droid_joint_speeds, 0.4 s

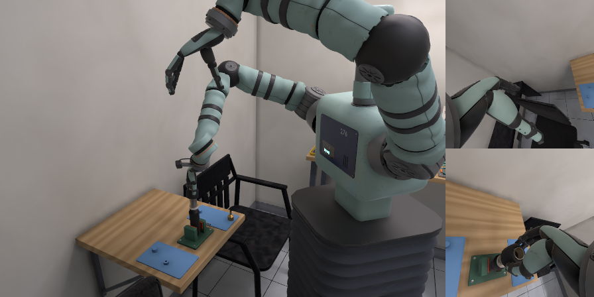R joints 111 46 -126 103 -114 83 -44, 479 -221 198, 9 14 -99, 10 -99 -13, 35, tips 12 16 104, 20 65 105, 5 64 105. L joints 134 57 -86 85 134 -105 90, 478 102 613, 0 0 -100, -100 0 0, 81, tips 13 10 103, 18 -89 104, 3 -90 105. Torso joints 327. Base. Camera 546 729 722, -17 -91 -36, -98 20 -3

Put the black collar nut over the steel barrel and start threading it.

[0.00, -0.13, -0.03, -0.12, 0.05, 0.10, -0.11, 0.75, 0.000, 0.000, 0.000, 0.000, 0.000, 0.000, 0.000, 0.000, 0.000, 0.00, 0.00, 0.00, 0.00, 0.00, 0.00, 0.00, 0.00, 0.000, 0.000, 0.000, 0.000, 0.000, 0.000, 0.000, 0.000, 0.000, 0.000, 0.000, 0.000, 0.000]
